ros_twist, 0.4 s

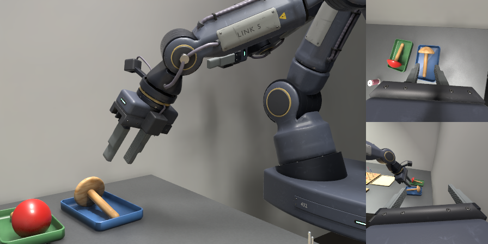R 263 -335 291, 98 -6 -20, -1 -97 22, 110. L 536 -237 116, 29 -45 -84, -96 -8 -28, 38. Camera 953 441 307, -63 -76 -16, -77 64 0

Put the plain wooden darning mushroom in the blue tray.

right_twist: {linear: {x: 0.000, y: 0.000, z: 0.000}, angular: {x: 0.00, y: 0.00, z: 0.00}}
right_gripper: {position: 0.110}
left_twist: {linear: {x: -0.039, y: 0.034, z: 0.085}, angular: {x: 0.00, y: 0.00, z: 0.00}}
left_gripper: {position: 0.038}
